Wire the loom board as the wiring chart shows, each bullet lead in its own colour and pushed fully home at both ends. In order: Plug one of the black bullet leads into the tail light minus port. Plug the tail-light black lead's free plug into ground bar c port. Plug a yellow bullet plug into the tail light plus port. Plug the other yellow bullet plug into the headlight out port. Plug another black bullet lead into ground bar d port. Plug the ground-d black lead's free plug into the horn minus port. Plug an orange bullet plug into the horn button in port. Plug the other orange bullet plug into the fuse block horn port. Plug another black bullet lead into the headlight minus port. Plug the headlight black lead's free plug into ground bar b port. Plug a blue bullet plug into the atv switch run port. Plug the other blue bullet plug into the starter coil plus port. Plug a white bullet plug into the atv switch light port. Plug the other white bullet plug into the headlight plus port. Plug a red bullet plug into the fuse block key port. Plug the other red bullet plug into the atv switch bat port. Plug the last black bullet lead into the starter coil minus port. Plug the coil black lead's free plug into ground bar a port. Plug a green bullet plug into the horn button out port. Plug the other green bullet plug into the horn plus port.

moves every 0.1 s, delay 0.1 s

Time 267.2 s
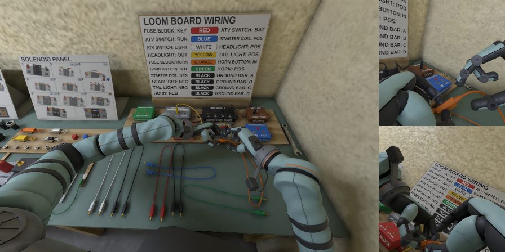C548 R533600323454574549483439578013t513522604i513557605m505537563e580626230 L530609327573548451443504418002t515471590i516453591m505461552e416594302 E514543

R496507504
R497504503
R499502502
hold
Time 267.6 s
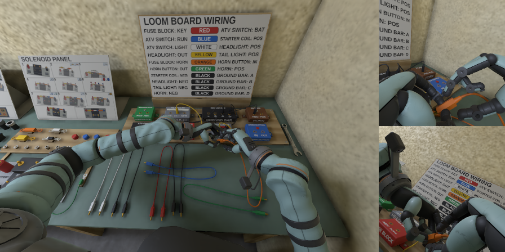C548 R531603325454574549484439578013t513522604i513557605m505537563e579626230 L530608327575547453444506417002t515471590i516453591m505461552e416595301 E514543

Rm500499500
hold
hold
hold
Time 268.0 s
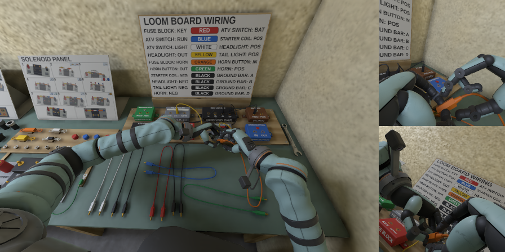C548 R531604325454574549483439578012t513522604i513557605m505536563e579626230 L530608327575547453444506417002t515471590i516453591m505461552e416595301 E514543

R499499498t500504500i500495500
hold
R499498498t500504500i500495500
Rt500504500i501494500
